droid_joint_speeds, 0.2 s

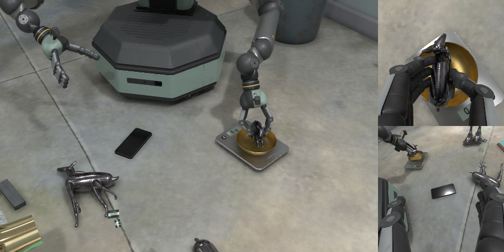R joints 0 48 2 121 -70 5 143, 448 -162 272, 28 81 -52, 91 -39 -12, 126, tips 0 -75 145, 23 74 147, 0 74 147, -23 74 147. L joints -26 36 10 116 -29 -60 145, 432 449 81, 48 27 -84, 23 -96 -17, 27, tips 0 22 144, 23 -17 146, 0 -23 146, -23 -19 146. Torso joints 71. Camera 1553 426 1016, -75 -15 -64, -19 98 0

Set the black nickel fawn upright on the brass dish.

[0.00, 0.00, 0.00, 0.00, 0.00, 0.00, 0.00, 0.00, 0.000, 0.000, 0.000, 0.000, 0.000, 0.000, 0.000, 0.000, 0.000, 0.000, 0.000, 0.000, -0.02, 0.05, -0.14, -0.12, 0.28, 0.11, -0.15, 0.90, 0.000, 0.000, 0.000, 0.000, 0.000, 0.000, 0.000, 0.000, 0.000, 0.000, 0.000, 0.000, 0.000]
